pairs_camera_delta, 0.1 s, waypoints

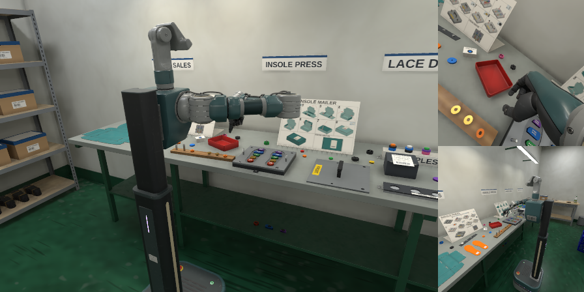R 67 -92 1506, -17 90 41, 23 -37 90, 13, tips 15 27 124, 15 66 125, 7 44 74, -10 41 66, -21 39 59. Base. Camera 603, -4 -93 -35

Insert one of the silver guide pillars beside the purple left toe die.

position x=-36 y=-2 z=+8 rotation rx=-0.8 ry=-4.2 rz=-3.1 grip=+1 thumb thumb_x=+0 thumb_y=-1 thumb_z=+0 index index_x=+0 index_y=+0 index_z=+0 middle middle_x=+0 middle_y=+0 middle_z=+0 ring ring_x=+0 ring_y=+0 ring_z=+0 little little_x=+0 little_y=+0 little_z=-1 | base forward=+0 left=+0 turn_left=+0.0
